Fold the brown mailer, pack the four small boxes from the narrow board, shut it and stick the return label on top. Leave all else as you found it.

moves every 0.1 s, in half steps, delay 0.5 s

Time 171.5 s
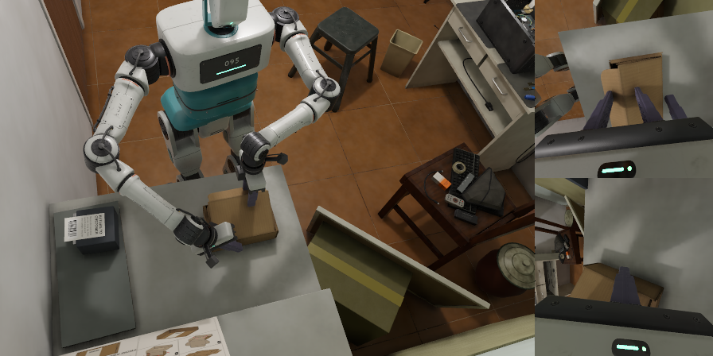C559 R517810368554583514421556476000e421736399 L522792404502600494528494404050e571730463

R498502506 L503496492490502497493
L506500492479500495500
L504508495470500490488
L502512497468500489500
L502512497468500489493
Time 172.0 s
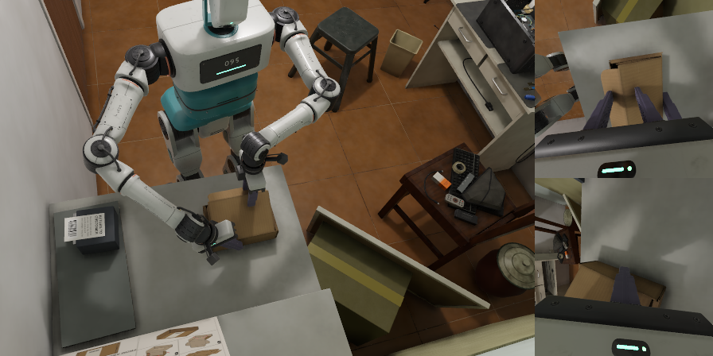C559 R518813370554583514421556476000e420737400 L522792404502600494528494404050e571730463

L502510494470500490496e517510507
L502510494473500493490
L502510494478498493500
L502508494482498494500
L501506496488500496500
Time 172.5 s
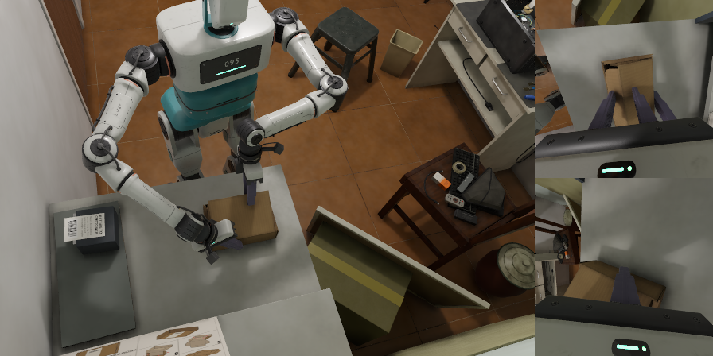C559 R517813370554583513421556476000e420736400 L522793403509595470526469408033e577730465

L501508498491500499508
L502514501488500496500
L500518503485500494500
L500522503485500494500
L499524504488500496523
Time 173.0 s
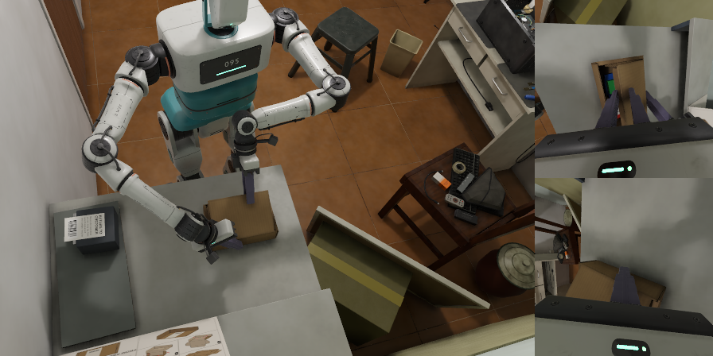C559 R517813370554583514421556476000e420736400 L522794402514586450523448418023e580732467

L499524509512498504500
L498522513541498512514
L497516518551500515500
L492512521548502515500
L492514521535500510500
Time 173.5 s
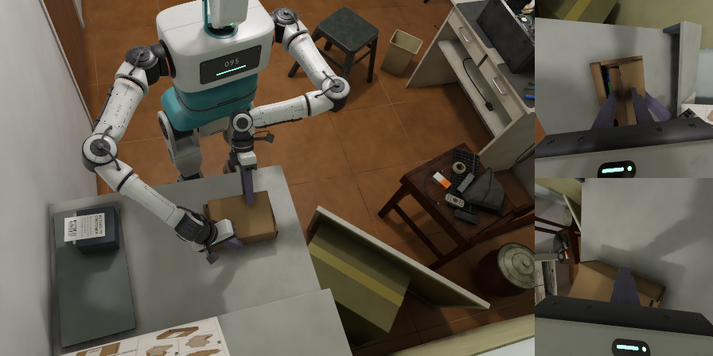C559 R517813370554583514421556476000e420736400 L522798403517578440521437425043e581734468

L494516515518500506500
L496520509
L498522506
L498522503
R498494496502502501500 L499520502
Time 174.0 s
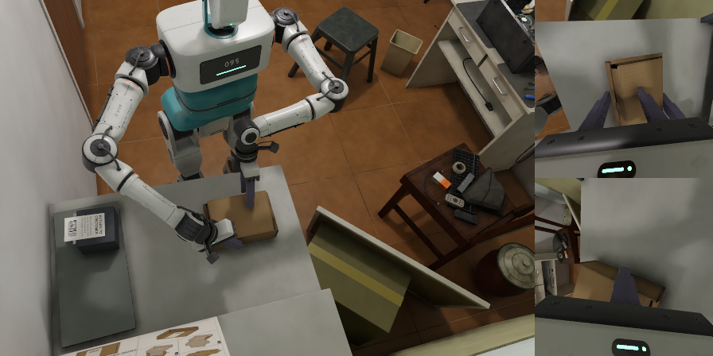C559 R517813370554583514420556476000e420736400 L521802407509595470526469409061e580735467

R488462486504512505500 L500514500
R477428478509524509500 L500508500
R467420484515538513500
R465430494517548517500 L503498500502500501500
R465438504519550519500 L515468496501500506500
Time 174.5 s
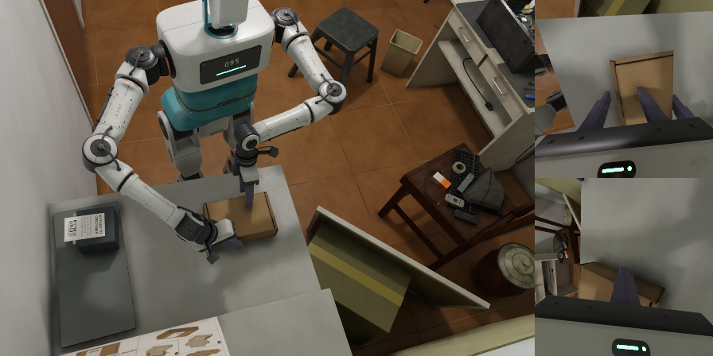C559 R517813370554583514420556477000e420736400 L520807409508596474526473407061e579738467

R464440508520552520500e486448509 L533434492498500513500
R464440508520552520500e490448510 L555430489496498522500
R468446506520548517500e493456510 L575448485494498528460
R480470503512530511500 L583462481495498531460
R494490501505510504500 L587468479494498532460
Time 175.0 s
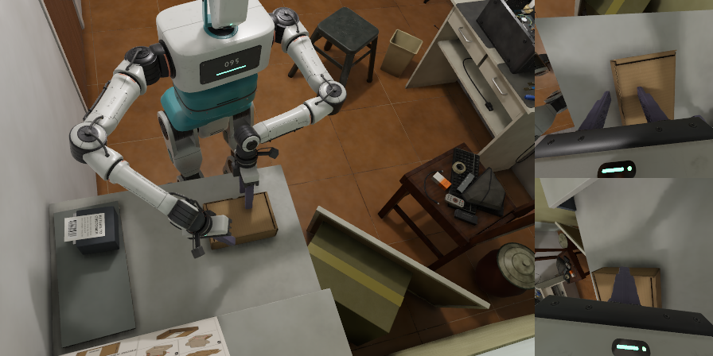C559 R509794367547588507412546515000e414723402 L522806409506596474527474407060e580737467

L587470479494498532500
R500500500500500500500 L580472482495498531460
L550480489496498519478
L518494496
hold
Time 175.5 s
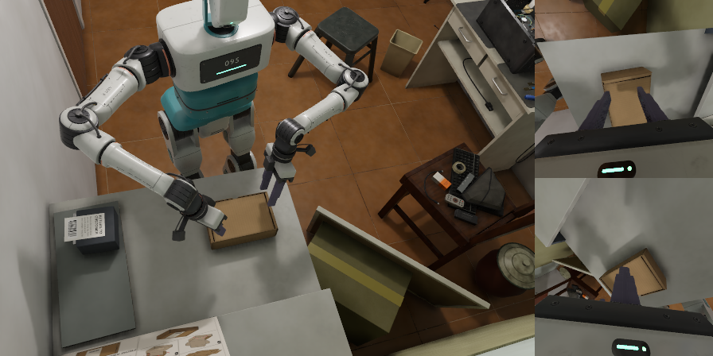C559 R502783369538592504419531549000e412714404 L539792405484594471534477409054e596736480

hold
hold
hold
hold
R513502537478488506540
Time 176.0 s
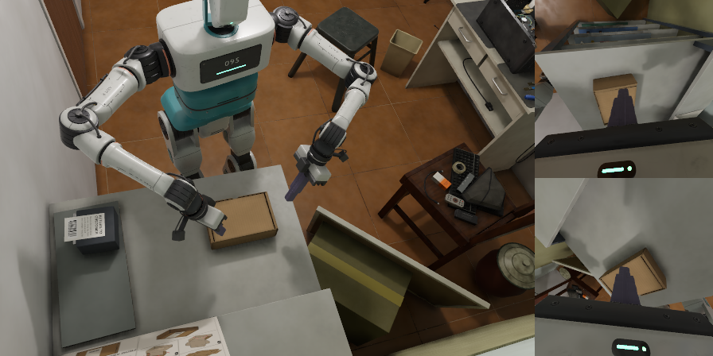C559 R502783369538592504419531549000e412714404 L553787401468589467539481410000e605739491

R524502572453478513540
R529498588444476516540
R529496588447476515540
R527498584449474519540
R525498578451476519537
R516498549470486510500e566462508
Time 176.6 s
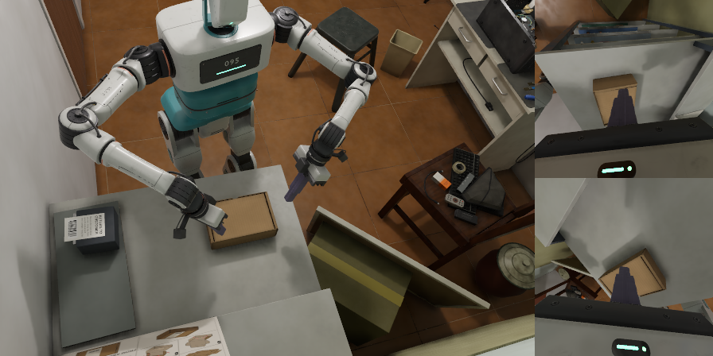C559 R503783372536593500416532544000e411712404 L552788401468589467539481410000e605739491

hold
R498500499
hold
B500500499
B500500494
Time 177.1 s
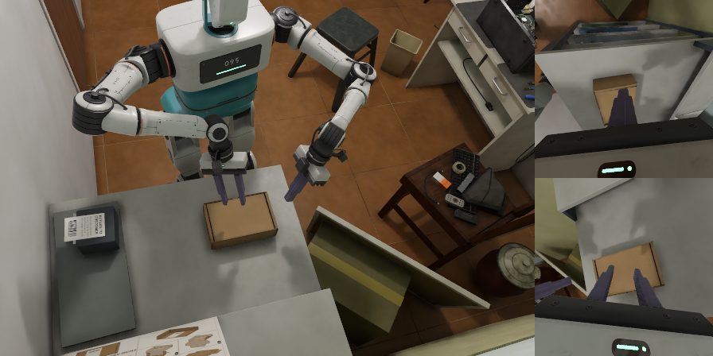C559 R511782395525588460405530506050e425698406 L553787401468589467539481410000e605739491

B500500485
B500500475
L497500500 B500500464
B500500455
R498500499 L498500499 B500500446
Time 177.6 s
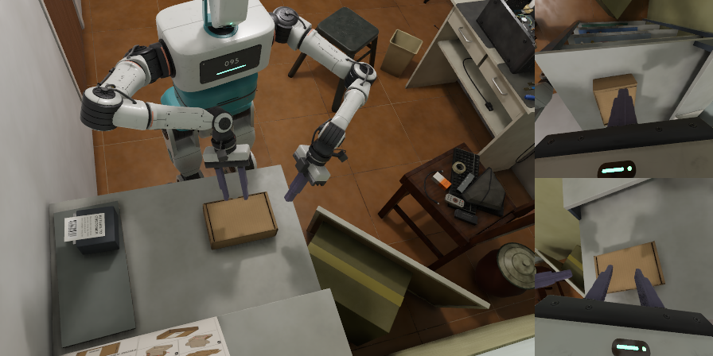C559 R512782397525587457404529503050e428696406 L552787401468589467539481410000e605739491

L498500499 B500500439
B500500433
B500500428
R499500502 L498500499 B500500425
B500500423
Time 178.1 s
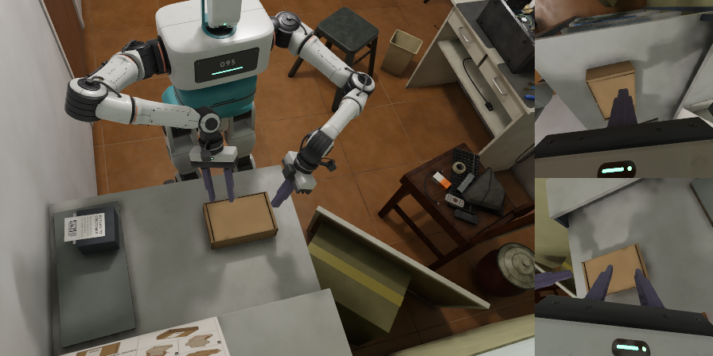C559 R499782395520587454405529514050e416696413 L539787394465589471529481406000e602739477

B500500422
B500500423
B500500426
B500500430
B500500435
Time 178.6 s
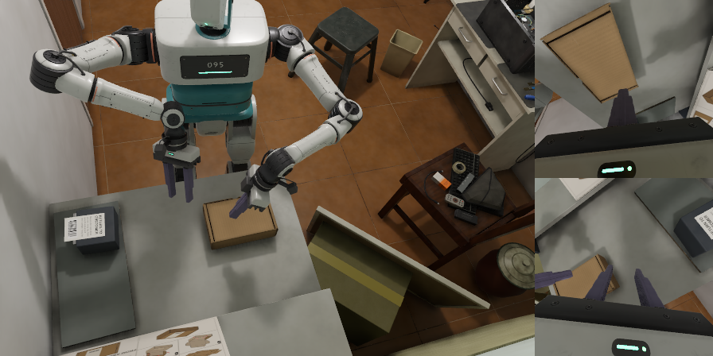C559 R466782395507587451412529538050e392696434 L506788384458589481503481402000e587739448

B500500442
L502500501 B500500450
R501500498 B500500459
L503500500 B500500469
B500500479
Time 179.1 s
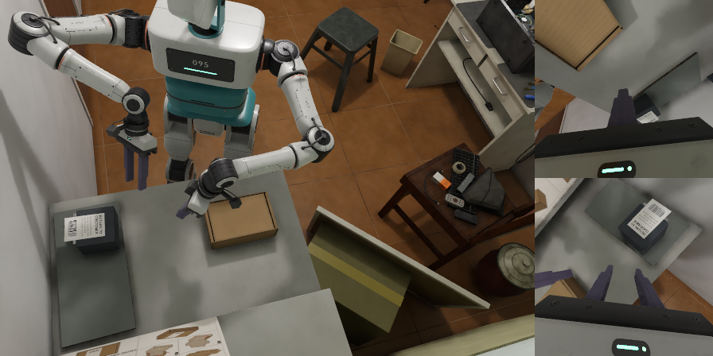C559 R432782404493587451427529561050e372696464 L467788383455589494475481405000e563739420

B500500489
R503500500 L503500500 B495500502
B484500518
B469499535
R505496504 L505496504 B455498548
